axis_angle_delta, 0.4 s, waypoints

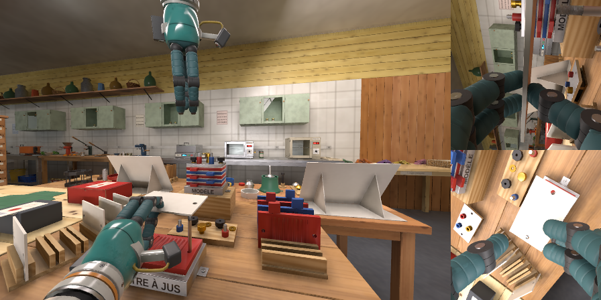R 503 85 378, 38 5 -92, -87 -31 -38, 30, tips 0 -24 145, 12 23 147, -12 23 147. L 501 153 160, 99 8 12, 12 1 -99, 0, tips 0 7 145, 12 -7 146, -12 -8 146. Base. Head 1 1. Camera 198 1 292, 100 1 -3, 1 -100 0

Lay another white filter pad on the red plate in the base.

right position: 0.0 0.0 0.1; rotation: 0.18 -0.97 0.16 0.1; gripper: 3.0; thumb: 0.0 0.0 0.0; index: 0.0 0.1 0.0; middle: 0.0 0.0 0.0
left position: 0.8 1.4 -1.3; rotation: -0.40 0.83 0.38 2.1; thumb: 0.0 -2.1 -1.1; index: 0.0 1.7 -0.9; middle: 0.0 1.7 -0.8
base: 0.0 0.0 0.0
